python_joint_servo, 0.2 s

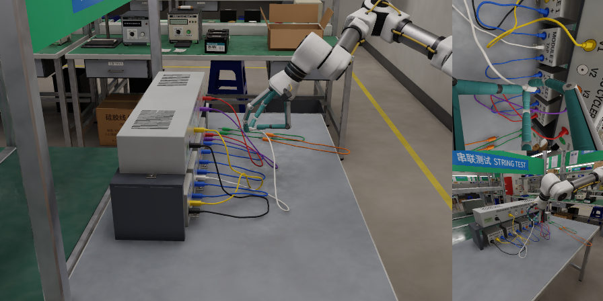R joints 128 46 -118 118 68 -68 106, 726 -200 943, 56 -8 -82, 71 -47 53, 12, tips 0 -16 168, 10 2 197, -10 2 197. Torso joints 222. Base. Camera 736 1152 1460, 4 -92 -40, -100 -4 0
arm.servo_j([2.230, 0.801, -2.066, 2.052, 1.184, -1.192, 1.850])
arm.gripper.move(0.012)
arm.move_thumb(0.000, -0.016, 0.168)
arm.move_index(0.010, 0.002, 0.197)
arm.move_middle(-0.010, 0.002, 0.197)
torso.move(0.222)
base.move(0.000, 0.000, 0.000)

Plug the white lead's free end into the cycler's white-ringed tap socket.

arm.servo_j([2.254, 0.786, -2.057, 1.996, 1.236, -1.143, 1.557])
arm.gripper.move(0.000)
arm.move_index(-0.002, 0.001, 0.193)
arm.move_middle(0.002, 0.001, 0.193)
